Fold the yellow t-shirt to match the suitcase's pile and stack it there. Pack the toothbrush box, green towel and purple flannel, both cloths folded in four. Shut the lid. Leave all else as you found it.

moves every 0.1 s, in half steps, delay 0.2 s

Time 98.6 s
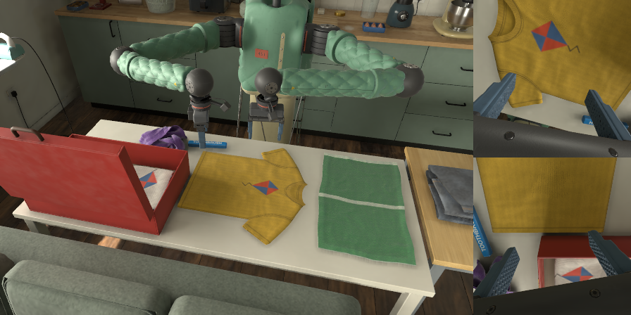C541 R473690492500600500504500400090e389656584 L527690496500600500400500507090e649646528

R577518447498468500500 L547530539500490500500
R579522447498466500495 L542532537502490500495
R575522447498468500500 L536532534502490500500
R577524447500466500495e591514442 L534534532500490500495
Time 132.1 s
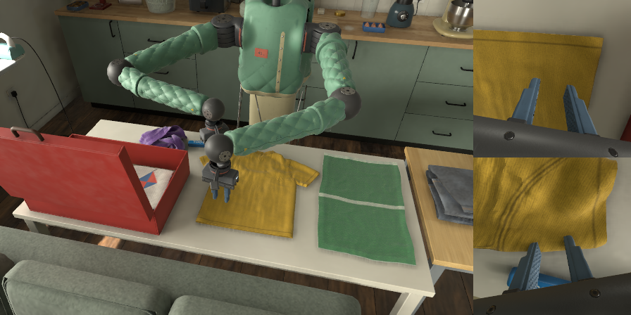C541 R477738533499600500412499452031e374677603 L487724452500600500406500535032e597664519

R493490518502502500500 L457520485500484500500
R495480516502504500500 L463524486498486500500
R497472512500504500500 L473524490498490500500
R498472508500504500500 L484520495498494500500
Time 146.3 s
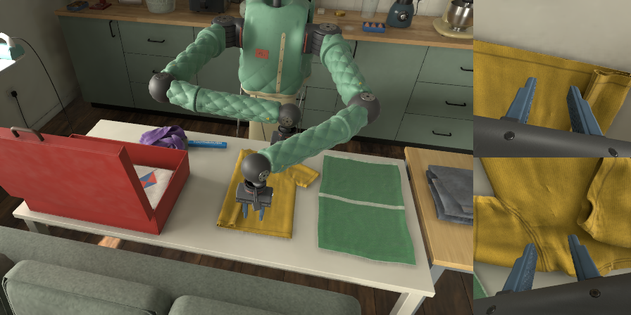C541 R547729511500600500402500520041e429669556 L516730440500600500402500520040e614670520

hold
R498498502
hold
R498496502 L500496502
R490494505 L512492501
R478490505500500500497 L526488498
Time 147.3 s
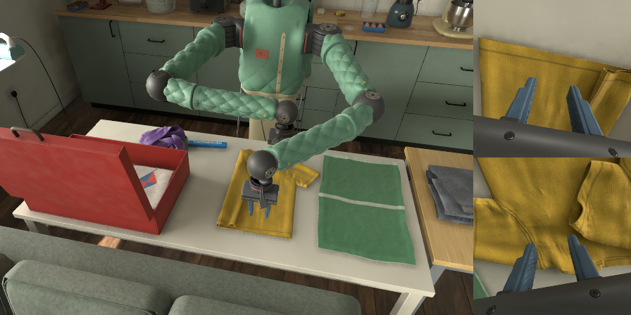C541 R543726511500600500402500520038e426668557 L521728439500600500402500520040e620668520

R438478494 L587476515
R441480486 L587478519
R452484475500500500497 L586482525e565500518
R464488466 L586486535e569500522
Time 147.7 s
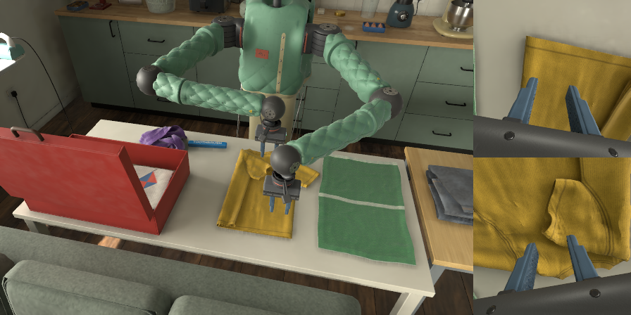C541 R530722510500600500402500520038e416665562 L539723441500600500402500520037e636666523

R475492453 L579490545e574502528
R482496439 L572498556500500500500e570508528
R483496425 L566498564e568510530
R481496419498500500500 L560494568e568506534
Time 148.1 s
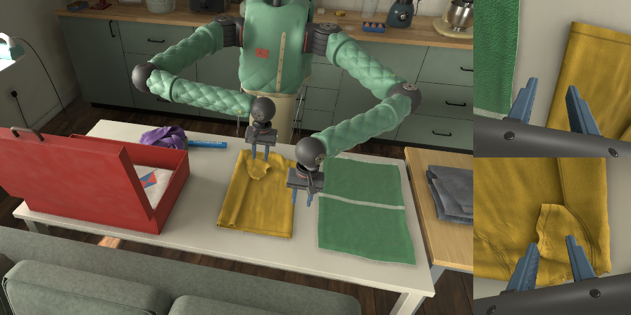C541 R522720503500600501402500520035e412664564 L556720447500600500402500520037e654664529

R481498417 L555496575e564504534
R481498413498500500497e541504477 L549496577
R480496411e547500475 L539496580
R484496411e554506473 L529496582
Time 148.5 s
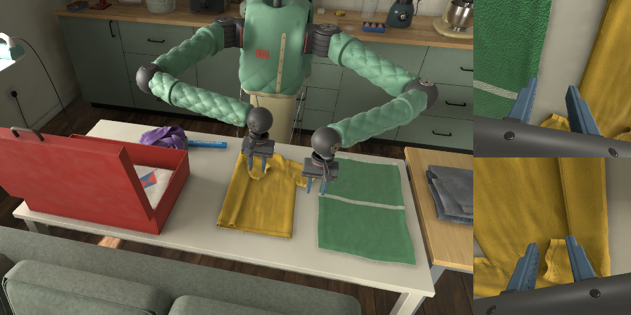C541 R519720486500600500402500520035e417664561 L570721461500600499402500520037e672664538

R499500414e570510466 L517500581
R519504417e584510463 L505502580
R537508422e602516458 L499508574
R550510427e608516461 L494510566
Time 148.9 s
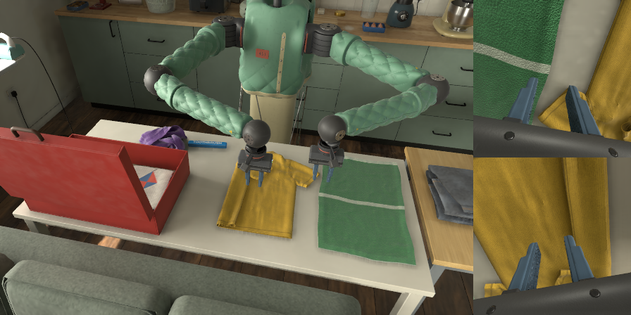C541 R516720466500600500402500520032e427663556 L577721478500600499402500520037e684664546

R556514432e616514463 L492512563
R558518434e628518464 L490516561
R560516436e636518470 L489516557e502512502
R561526442e641522475 L489526557
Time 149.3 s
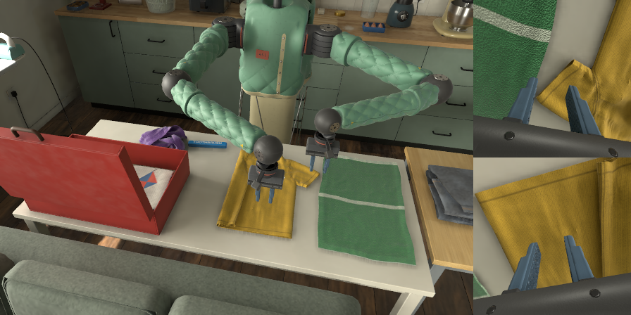C541 R526723450500600501402500520032e446664549 L576724492500600499402500520037e689666550

R547538453 L491538545
R536540464 L490540533
R521538479 L491538523
R513530489 L493528516
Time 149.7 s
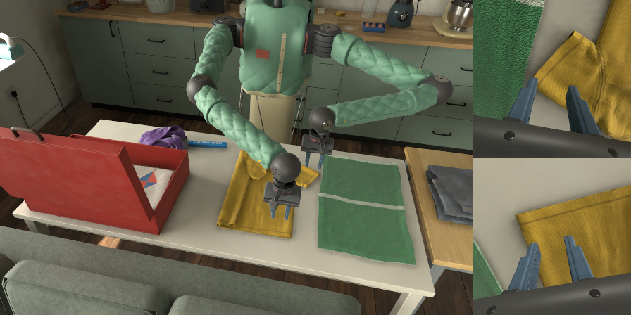C541 R538729437500600501402500520032e469667544 L574729503500600499402500520037e691668551

R506514496 L497512508
hold
L498496502
hold
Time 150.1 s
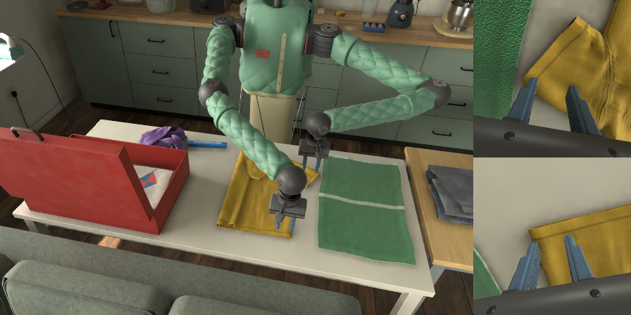C541 R541736433500600500402500520032e478670544 L573736506500600500402500520037e691671551

R498498504 L498498502
R498506504 L500506500
R498514504 L500514502
R500516504 L498516502
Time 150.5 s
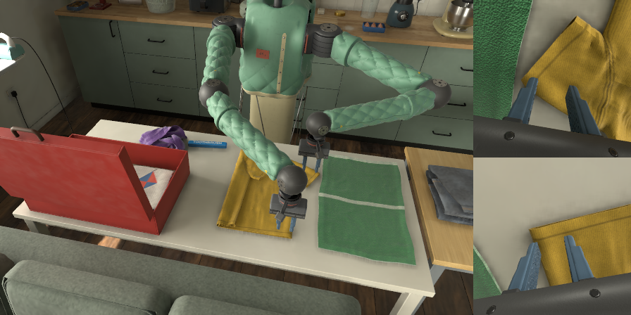C541 R541736433500600500402500520032e478670544 L573737506500600500402500520037e691671551

R498514504 L498514502
R498510504 L498510502
R498506504 L498506504
R498502504 L498502504
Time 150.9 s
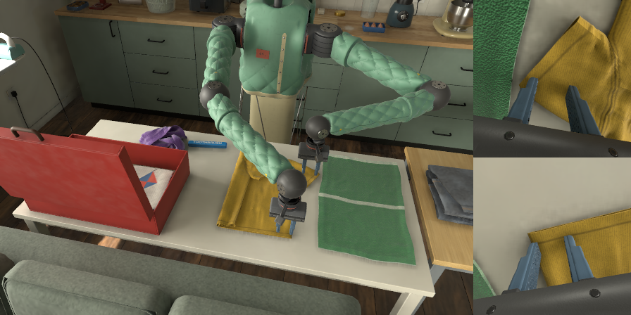C541 R541740433500600500402500520032e479673544 L573740506500600500402500520037e690673551

R498502504 L498502502500500500497
L500502502
L500502502
hold
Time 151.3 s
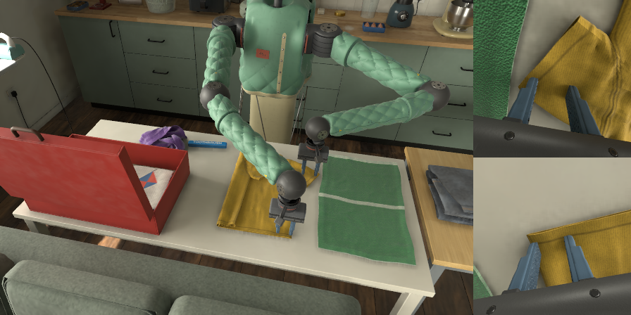C541 R541741433500600500402500520032e479673544 L573741506500600500402500520035e690674551

R498504504
hold
R498502504
hold
R498502504500500498495 L498502502500500500495
L496502502
R496502506500500500490 L494502502500500500490
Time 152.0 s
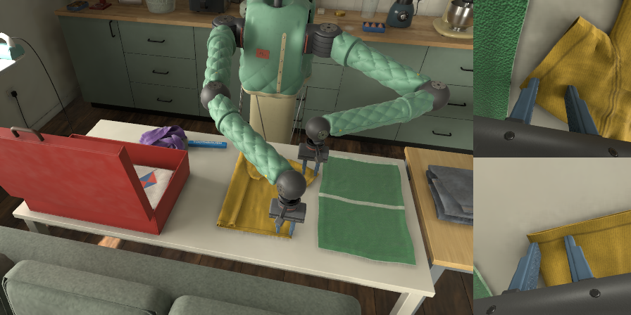C541 R541741433500600500402500520032e480674544 L573741506500600500402500520034e690674551

R494502506500498500496 L492502504500500500490
R494502504500498500497 L492502504500500500490
R492502504 L492502504
R492502504500500500492 L492502504500500500490
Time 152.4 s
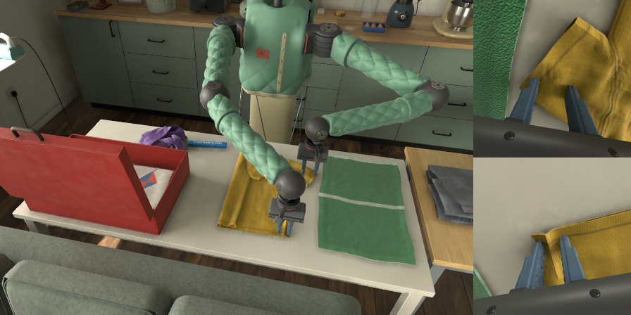C541 R541741433500600500402500520021e479674544 L573741506500600500402500520034e690674551

R492500504 L492502504
R492502504500500498497 L492502504500500500495
R492502504 L492502504
R492502504500500500495 L492502504500500500494
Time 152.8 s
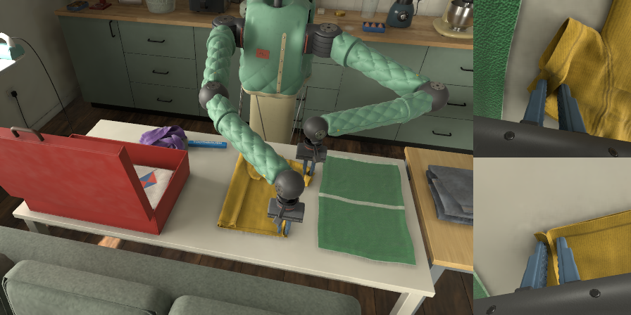C541 R540741433500600500402500520013e478674544 L572741506500600499402500520016e689674550

R490502505500500500495 L490502505500500500494
R488502507 L488502505
hold
hold
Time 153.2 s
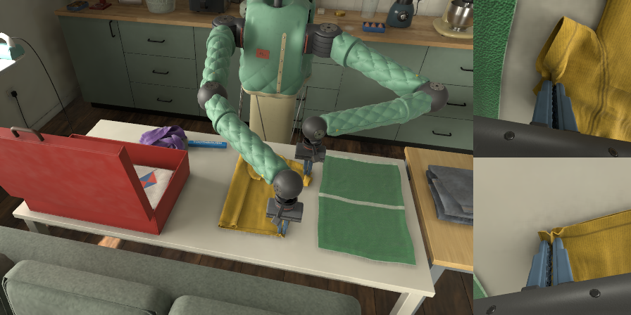C541 R539741433500600500402500520004e476674544 L570741507500600499402500520003e688674550

hold
hold
hold
R496498504 L496494502
R496496504 L494488502
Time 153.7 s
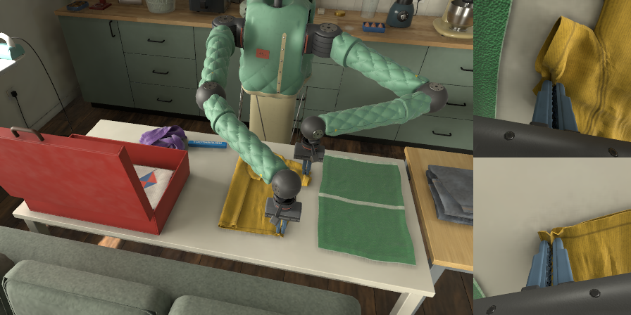C541 R538741434500600500402500520004e475674544 L570741507500600499402500520003e688674549

R496492504500500496500 L492476504500500498500
R496486504 L490466505500500496500
R494482504498500494500 L486458505500500496500
R494478504498500494500 L484456505500500496500
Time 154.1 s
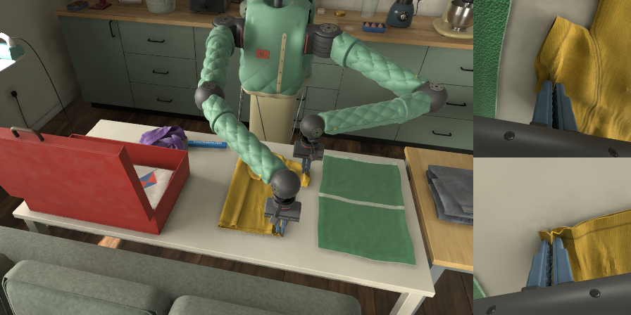C541 R537741434502600500402502520004e474674545 L569738507501600499402501520003e687674549

R492480504498502492500 L480456505500500496500
R494482504498500492500 L476458507500500494500
R490484505497500490500 L474462508500500494500e468482476
R488484505497500488500 L470466508500500494500
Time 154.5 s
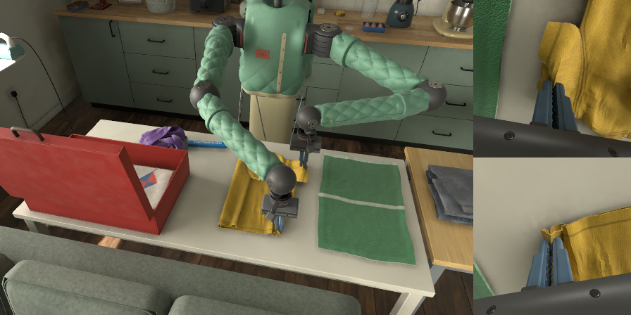C541 R537737434506600498402506520004e470673545 L565730508504600499402504520003e684670546

R488484507497500488500 L466468508500500492500
R488484505497500488500 L464470508500500492500
R490486505497500488500 L465474510498500494500
R486488505499500490500 L463476510498500494500
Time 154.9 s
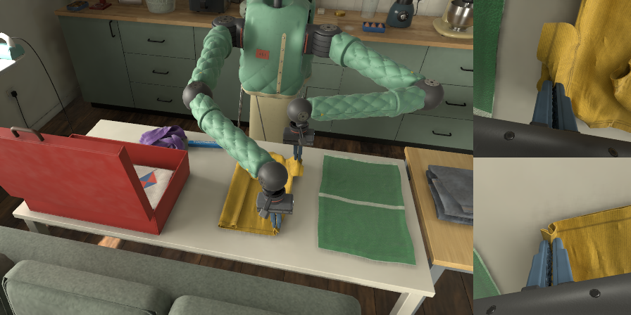C541 R534734434514599497403514520004e462674546 L559723509509600499402509520003e677666541

R486490507499500490500 L461478510498500494500
R486490507497500488500 L459480511500500494500
R484492505497500488500 L459484511500500494500
R484492505497500488500e494514504 L457488511498500492500
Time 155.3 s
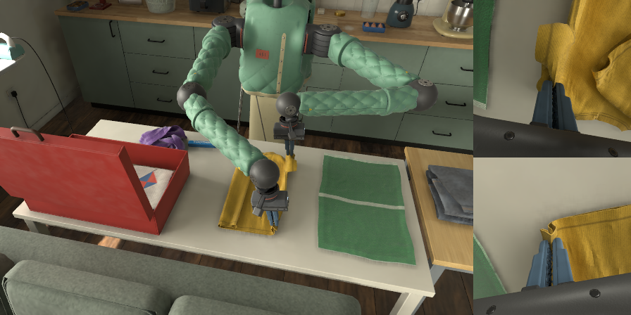C541 R532733435521598496404522520004e457675547 L551719510513599498403513520003e669664536

R486494507497500486500e490512505 L457494511498500492500
R484496507497500486500e490518505 L457500513498500492500
R486498507497500486500 L457506513498502494500
R486498505497500486500 L459508511498500494500
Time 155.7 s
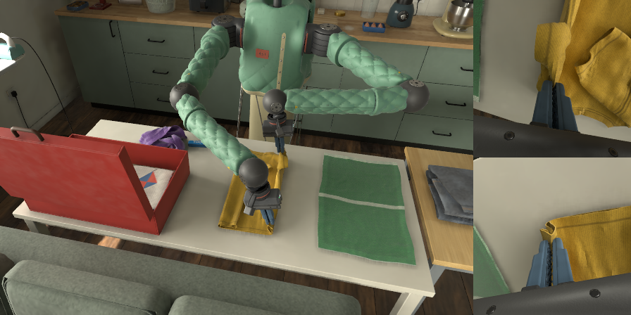C541 R529732436530595494407531519004e449677549 L542717512518598497404519519003e658662531

R488500505497500486500 L461512510500500492500e443502479
R488500505497500486500e498524504 L461516510500500492500e443484481
R484500505497500486500e496524506 L461516510498500494500e443472481
R486494505495500488500 L463514510498500494500e445482483
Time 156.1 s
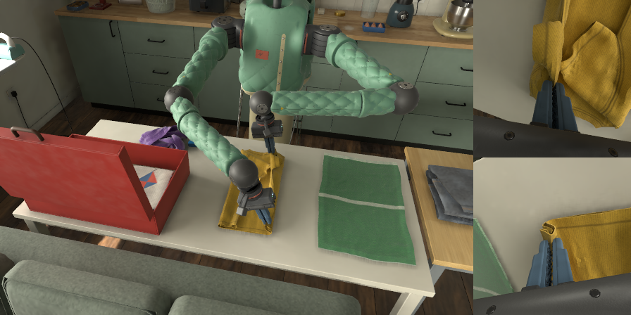C541 R527733436539592492410540518004e443682552 L534720514523597496405524520003e648662526

R488506507497500488500 L465522512500500492500e443506485
R488502505497500486500 L465522510500500494500
R488506505497500488500 L466526508498500494500
R488502505497500490500 L468524508498500494500
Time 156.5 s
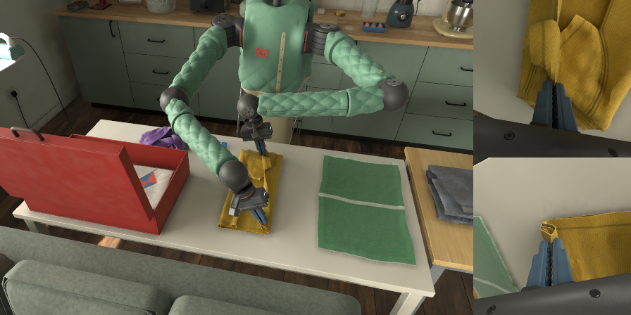C541 R524733437548587490414549517004e438685554 L526725516528596495406529519003e637657523

R490502505497500490500 L473524510498500494500
R492504504498500492500 L478522507
R496502504500500494500e516518497 L484518505500500498500e470504496
R498502504500500496500 L488512505500500498500e474490496
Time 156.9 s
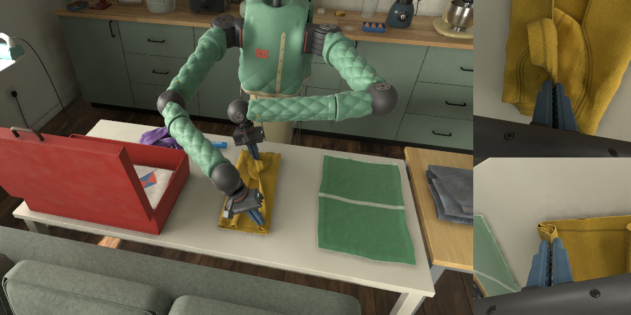C541 R522735437554583489418555516004e435689557 L520730517532594494407533519003e628660521

hold
hold
hold
L500498502
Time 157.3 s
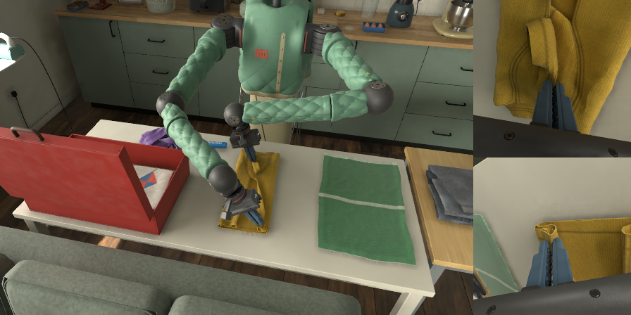C541 R521736437556582488420557516004e433691558 L518733517533594494408534519003e623659521

hold
L502500502
R500496502
hold
hold
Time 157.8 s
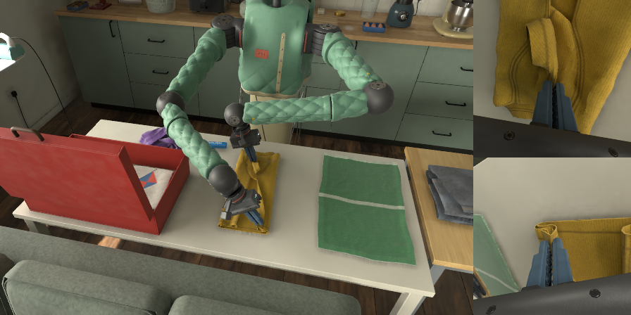C541 R521736437556582488420557516004e433691558 L518733517533594494408534519003e624659521

R500496502500500504496 L500496502500500502504
R500496502503500510507 L500496502500500504508
R502496502503500516500 L502496500500500508500
R504496502503500520517 L502498500503500512518
R504496502505500524500 L504498502503500516500
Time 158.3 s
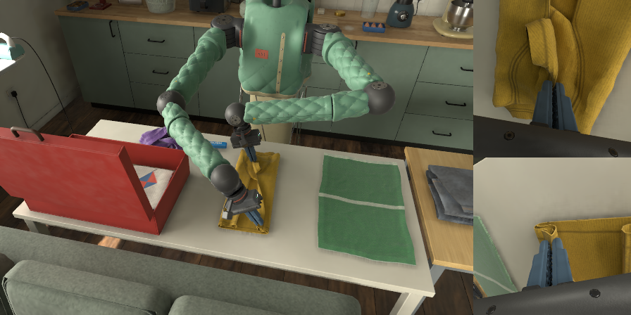C541 R521736437552585490417553517011e434690557 L518733517531595494407532519003e625659521

R502496502506500528508 L502498502503500518514
R500500502506500530500 L502498502503500518500
R500500502506500530509 L502498502503500516509
R498500502506500530500 L502498502503500516500
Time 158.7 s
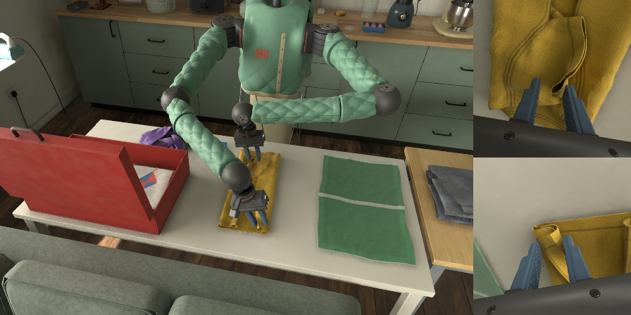C541 R522736437536593493409536519028e440683553 L519733517520598496404520519029e631662522

R496498502506500530500 L498500502503500516500
R488498505506500530500 L488502503503500516500
R478496507506500528500 L476500503503500512500
R469496510503500524500e537482488 L466498504503500510500e484516495
